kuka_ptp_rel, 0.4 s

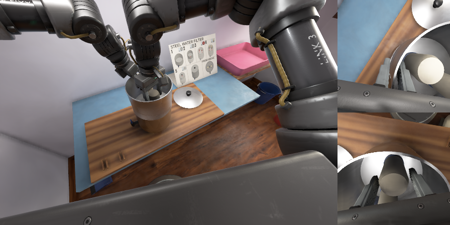R joints 119 2 -105 98 -72 27 148, 474 -13 256, 0 0 -100, -62 78 0, 61. L joints 117 15 -113 92 -55 16 -59, 599 54 253, 21 -26 -94, -78 -62 0, 16. Torso joints 721. Base. Camera 123 -14 607, 58 -11 -81, -19 -98 0

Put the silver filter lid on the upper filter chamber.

R: PTP_REL {A1 3.41, A2 -0.17, A3 -1.74, A4 0.18, A5 2.33, A6 2.99, A7 0.49}
L: PTP_REL {A1 1.51, A2 0.07, A3 0.55, A4 -0.11, A5 -0.82, A6 1.46, A7 0.15}
